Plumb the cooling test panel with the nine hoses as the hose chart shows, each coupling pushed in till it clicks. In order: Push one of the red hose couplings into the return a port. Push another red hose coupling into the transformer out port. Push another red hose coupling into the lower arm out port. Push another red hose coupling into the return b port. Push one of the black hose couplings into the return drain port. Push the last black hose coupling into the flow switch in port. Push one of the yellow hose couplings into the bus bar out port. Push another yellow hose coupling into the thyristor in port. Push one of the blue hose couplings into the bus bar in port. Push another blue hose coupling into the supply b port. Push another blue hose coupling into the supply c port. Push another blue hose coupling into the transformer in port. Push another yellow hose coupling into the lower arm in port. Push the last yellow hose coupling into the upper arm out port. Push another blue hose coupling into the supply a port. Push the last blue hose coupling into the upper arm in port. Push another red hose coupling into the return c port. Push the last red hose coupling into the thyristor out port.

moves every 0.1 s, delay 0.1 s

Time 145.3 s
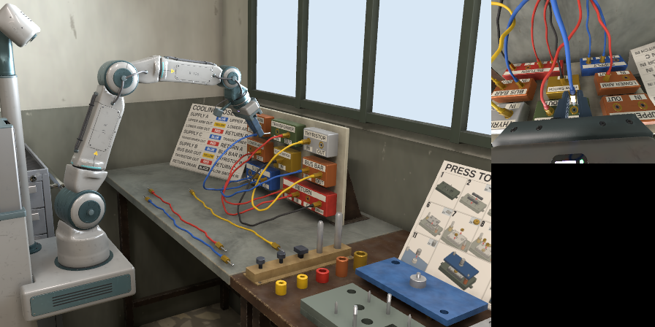C515 R512589685546585527448500586015e409537625

R516499508
R513500508
R512499508
R513500508
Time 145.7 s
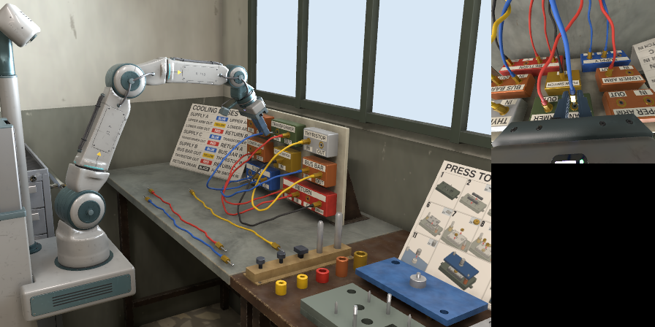C515 R518589688546585527448500586015e414539628

R515500509
R516500509
R517500510
R517501510
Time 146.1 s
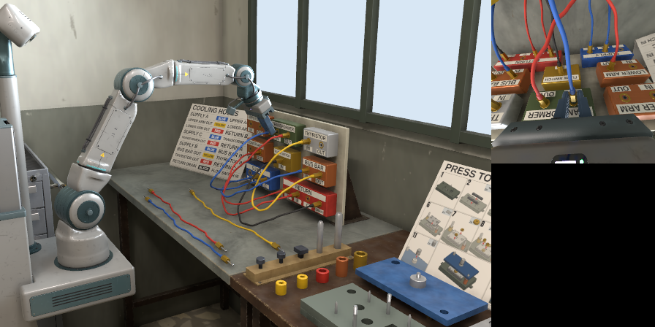C515 R523589691545585527448500586015e420543632

R513501508
R508500505
R504500502
R499500500
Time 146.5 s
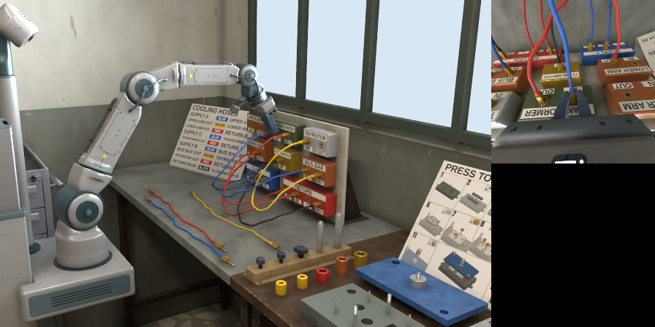C515 R525589692544586526448500586015e423545634

R498500499
hold
hold
R499500500500500500514
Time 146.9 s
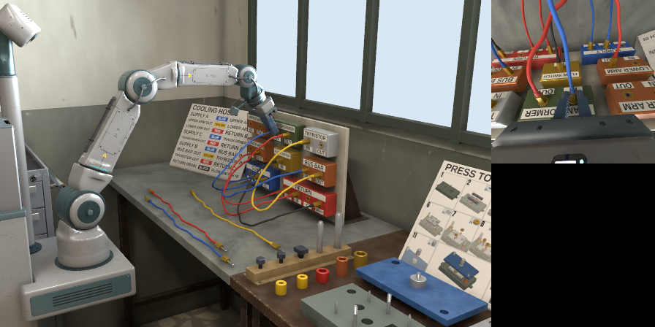C515 R525589692546585527448500586015e421544633

R499500500500500500511
hold
hold
R498498498
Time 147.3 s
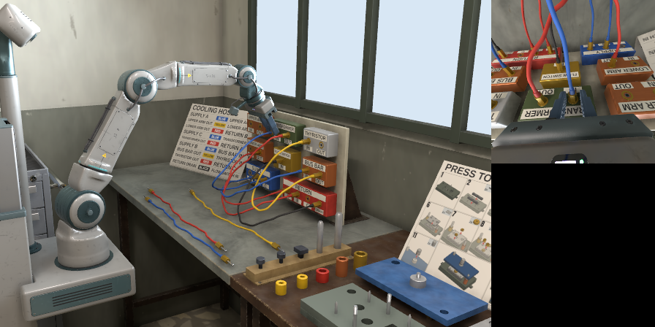C515 R525589692546585527448500586026e421544633

R490490494
R481482490
R472480494500497500500
R469487504500492501500
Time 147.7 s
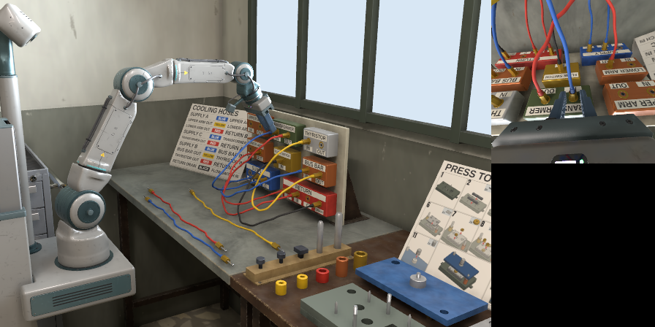C515 R521585690546585527448500586026e418541630

R473504523500487501500
R479520539500483500500
R482530547499481500500
R481531546500481500500
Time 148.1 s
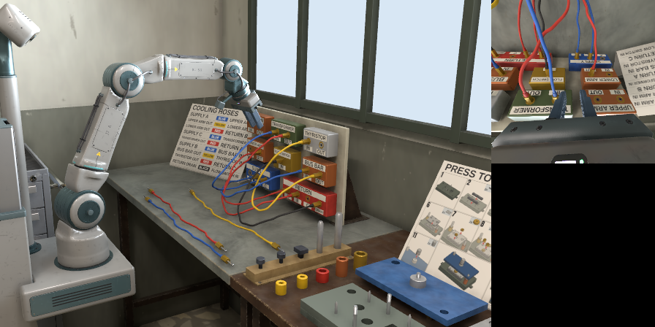C515 R510586698540585535435500576026e413539628

R479533542500481500500
R477537538500481501500
R475540533500481501500
R473542527501481500500
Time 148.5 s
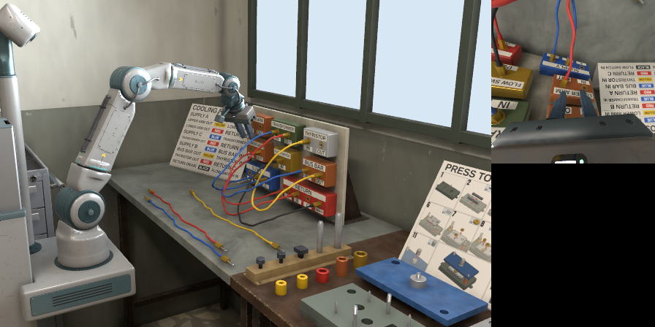C515 R501600716529585543417501555026e417542634

R469542520501480500500
R467541514501480500500
R465536507500481500500
R463529500500481500500
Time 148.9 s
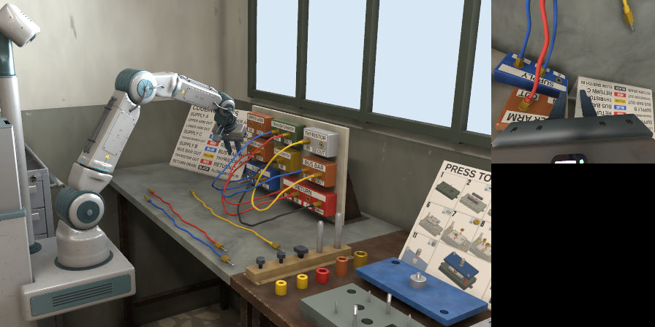C515 R489617725516585550405500530026e420544635

R461519493500480501500
R460513487500480501500
R458508483500480500500
R457507481500481500500
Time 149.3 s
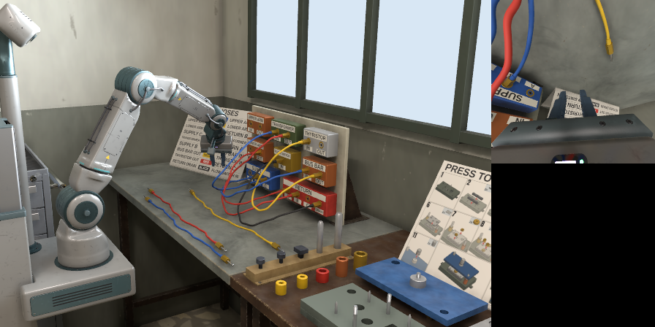C515 R473627723501585553400500502026e420542630

R459511481500483501500
R462518485500485501500
R471527492500490501500e500500501
R482531499
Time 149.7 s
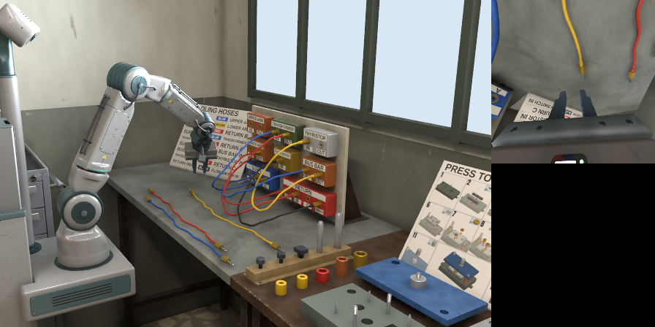C515 R456632716488585552402500478026e417539624

R492522502
R498509501
hold
hold
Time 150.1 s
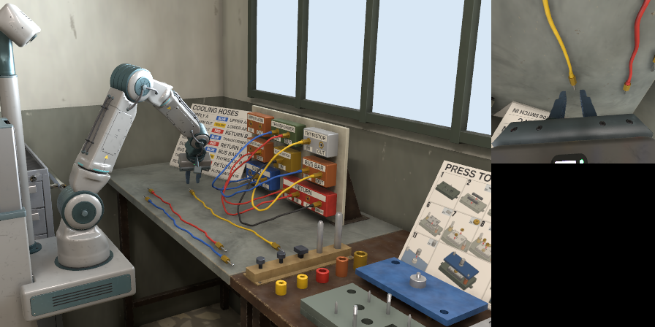C515 R451640716486585551403500474026e419540626

R499509502500496500500
R499519503500492499500
R500522504500493499500
R500518502500496500500
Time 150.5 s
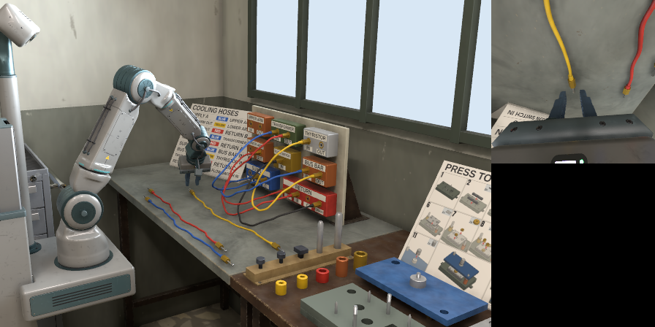C515 R451644716484585550405500469026e422542627

R499515500
R500513500
R500508500
hold
